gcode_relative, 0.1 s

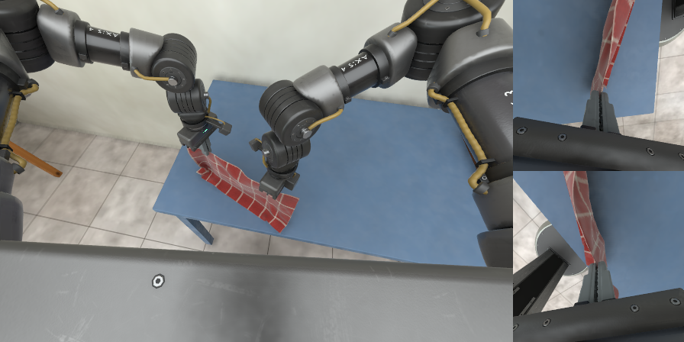R 361 -39 167, 0 0 -100, 86 -51 0, 2. L 487 179 167, 0 0 -100, -87 50 0, 2. Base. Head 3 60. Camera 117 4 696, 50 3 -87, 5 -100 0

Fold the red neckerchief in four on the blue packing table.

T1 G91 G1 X5.5 Y-2.8 Z-3.9 A0.0 B0.0 C0.0 S2.7
T2 G91 G1 X4.4 Y-2.6 Z-3.2 A0.0 B0.0 C0.0 S2.9
